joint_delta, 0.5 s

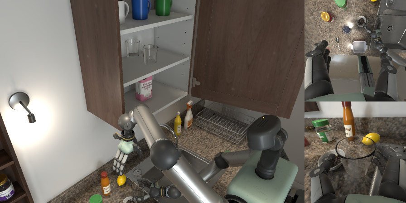R joints 49 14 -102 73 37 -27 150, 673 105 55, 86 48 -20, 49 -87 0, 99, tips 0 -61 145, 23 56 147, 0 56 147, -23 56 147. L joints 143 18 -138 77 -81 53 -140, 584 236 447, 0 0 -100, 0 -100 0, 126, tips 0 76 145, 23 -74 147, 0 -74 147, -23 -74 147. Torso joints 872. Camera -56 783 1258, 58 -64 -49, -74 -67 1

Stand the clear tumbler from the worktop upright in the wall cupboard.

R498497510495492505498485t500507499i500491500m500491500r500491500 L500499499499499501499500
